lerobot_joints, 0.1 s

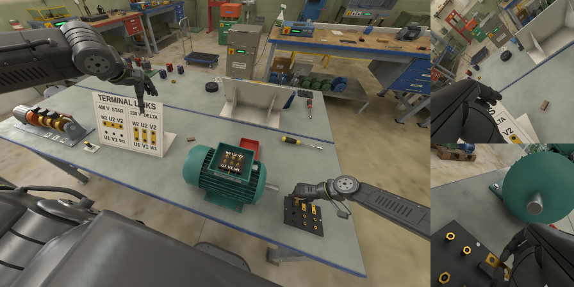R joints 69 56 -108 87 125 -41 -86, 441 -236 41, 0 -1 -100, 0 100 -1, 4, tips 14 27 90, 15 49 92, 6 38 53, -8 35 47, -18 35 43. L joints 8 109 4 124 84 -64 53, 443 369 404, 0 0 -100, -98 -21 0, 81, tips 13 10 103, 18 -89 104, 3 -90 105, -11 -90 102, -24 -88 86. Torso joints 811. Base. Camera 126 26 677, 61 21 -77, 33 -94 0
{"right_j1.pos": 68.9, "right_j2.pos": 56.1, "right_j3.pos": -107.9, "right_j4.pos": 87.2, "right_j5.pos": 124.9, "right_j6.pos": -40.8, "right_j7.pos": -86.2, "right_grip.pos": 5, "right_thumb_x.pos": 14.5, "right_thumb_y.pos": 26.7, "right_thumb_z.pos": 90.5, "right_index_x.pos": 15.2, "right_index_y.pos": 48.9, "right_index_z.pos": 91.6, "right_middle_x.pos": 5.5, "right_middle_y.pos": 37.5, "right_middle_z.pos": 52.8, "right_ring_x.pos": -8.1, "right_ring_y.pos": 35.5, "right_ring_z.pos": 47.2, "right_little_x.pos": -18.4, "right_little_y.pos": 35.0, "right_little_z.pos": 43.2, "left_j1.pos": 7.6, "left_j2.pos": 109.1, "left_j3.pos": 3.9, "left_j4.pos": 124.4, "left_j5.pos": 83.7, "left_j6.pos": -64.0, "left_j7.pos": 52.6, "left_grip.pos": 100, "left_thumb_x.pos": 12.6, "left_thumb_y.pos": 10.4, "left_thumb_z.pos": 103.3, "left_index_x.pos": 17.7, "left_index_y.pos": -89.0, "left_index_z.pos": 104.3, "left_middle_x.pos": 3.4, "left_middle_y.pos": -89.5, "left_middle_z.pos": 105.2, "left_ring_x.pos": -10.5, "left_ring_y.pos": -90.1, "left_ring_z.pos": 102.1, "left_little_x.pos": -23.7, "left_little_y.pos": -87.9, "left_little_z.pos": 85.7, "t1.pos": 811.4, "forward.pos": 0.0, "left.pos": 0.0, "turn_left.pos": 0.0}

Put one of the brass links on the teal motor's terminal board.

{"right_j1.pos": 73.7, "right_j2.pos": 59.0, "right_j3.pos": -108.3, "right_j4.pos": 93.1, "right_j5.pos": 121.9, "right_j6.pos": -42.3, "right_j7.pos": -79.7, "right_grip.pos": 0, "right_thumb_x.pos": 14.8, "right_thumb_y.pos": 33.8, "right_thumb_z.pos": 87.2, "right_index_x.pos": 16.4, "right_index_y.pos": 42.2, "right_index_z.pos": 88.2, "right_middle_x.pos": 5.5, "right_middle_y.pos": 37.5, "right_middle_z.pos": 52.7, "right_ring_x.pos": -8.2, "right_ring_y.pos": 35.6, "right_ring_z.pos": 47.0, "right_little_x.pos": -17.9, "right_little_y.pos": 34.2, "right_little_z.pos": 43.7, "left_j1.pos": 7.7, "left_j2.pos": 109.1, "left_j3.pos": 3.8, "left_j4.pos": 124.4, "left_j5.pos": 83.7, "left_j6.pos": -64.0, "left_j7.pos": 52.6, "left_grip.pos": 100, "left_thumb_x.pos": 12.6, "left_thumb_y.pos": 10.4, "left_thumb_z.pos": 103.3, "left_index_x.pos": 17.7, "left_index_y.pos": -89.0, "left_index_z.pos": 104.3, "left_middle_x.pos": 3.4, "left_middle_y.pos": -89.5, "left_middle_z.pos": 105.2, "left_ring_x.pos": -10.6, "left_ring_y.pos": -90.1, "left_ring_z.pos": 102.1, "left_little_x.pos": -23.7, "left_little_y.pos": -87.9, "left_little_z.pos": 85.7, "t1.pos": 811.5, "forward.pos": 0.0, "left.pos": 0.0, "turn_left.pos": 0.0}
